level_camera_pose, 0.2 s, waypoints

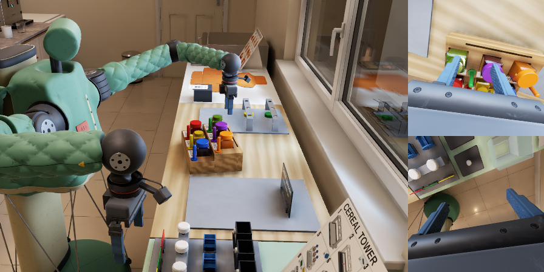R -148 568 686, 0 100 0, -17 0 -99, 110. L 122 666 1694, 0 100 0, 14 0 -99, 58. Base. Camera 860, 1 43 90, 100 -2 0
R463642421500600500483500401110 L530666673500600500514500401058 B500500500

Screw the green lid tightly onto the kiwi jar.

L545669699507600500509500400068
